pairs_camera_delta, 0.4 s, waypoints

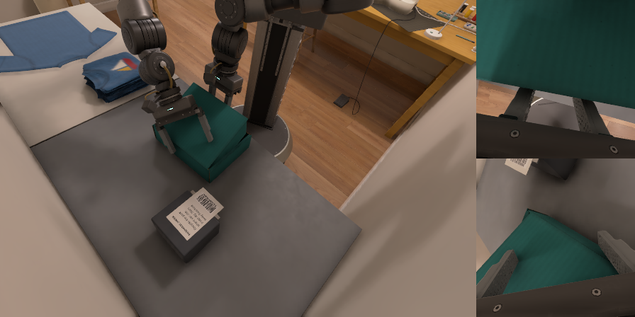R -135 -43 672, 34 88 34, -93 26 25, 109. L -63 -168 760, -20 65 73, -76 -58 30, 50. Base. Camera 625, 10 -56 -82

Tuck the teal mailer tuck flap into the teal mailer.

R: position x=+0 y=+3 z=+7 rotation rx=-1.0 ry=-2.6 rz=+0.9 grip=-1 | L: position x=-1 y=+0 z=-2 rotation rx=-0.3 ry=-0.1 rz=+0.2 | base forward=+0 left=+0 turn_left=+0.0
